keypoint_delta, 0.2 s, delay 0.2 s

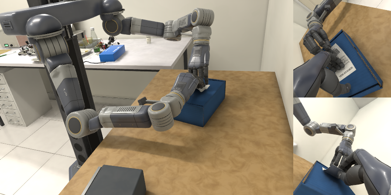R 121 373 761, 48 53 70, 30 -85 43, 0, tips 14 43 123, 20 53 125, 4 54 125, -12 50 121, -28 51 109. L 169 384 839, 22 97 14, 51 -23 83, 47, tips 15 -15 125, 21 -77 125, 4 -78 126, -12 -78 122, -27 -81 110. Base. Camera 1246, -6 46 88, 99 12 0

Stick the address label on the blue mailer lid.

R500500501500501499500501499t501511496i500494497m500495498l500500500 L500505500501498503497500496t500500500i500499501m500500500r500500500l500500500 B500500500
